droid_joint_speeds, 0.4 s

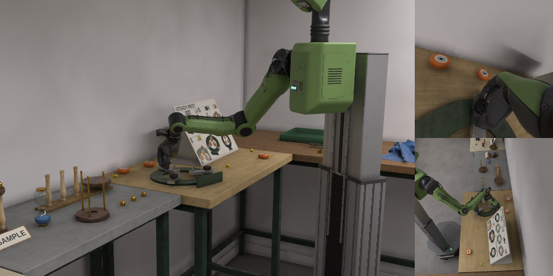R joints 12 37 85 -92 80, 461 -513 37, 0 0 -100, 7 -100 0, 45, tips 15 17 124, 24 77 126, 6 77 126, -10 40 66. Torso joints 812. Base. Camera 1032 1471 537, -35 -92 -18, -93 36 1

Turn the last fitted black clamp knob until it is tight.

[-0.10, 0.04, 0.11, 0.17, -0.25, 0.54, 0.000, 0.000, 0.000, 0.000, 0.000, 0.000, 0.000, 0.000, 0.000, 0.000, 0.000, 0.000, 0.000, 0.000, 0.000, 0.000]
